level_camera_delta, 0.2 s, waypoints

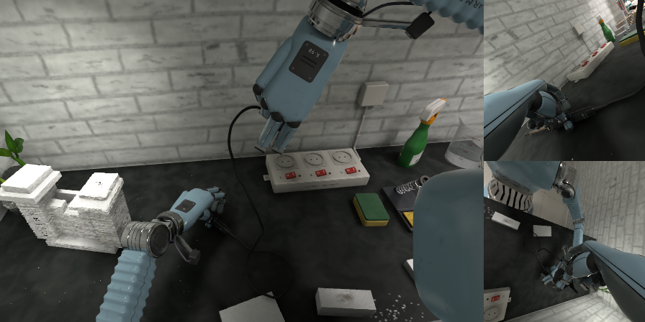R 69 256 403, 2 69 73, -54 62 -57, 30, tips 17 66 126, 26 112 128, 7 113 127, -10 65 58, -22 62 51. L -82 620 498, 14 97 19, -41 23 -88, 32, tips 16 -64 127, 26 -112 127, 7 -113 127, -9 -63 72, -20 -60 63. Camera 642, 0 65 76, 100 0 0

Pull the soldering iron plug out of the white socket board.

R513530531472510497484t501516497i498485497m500487496r500500500l501500500 L496501500502520498492t500495501i500505501m500505500r500500500l501500500
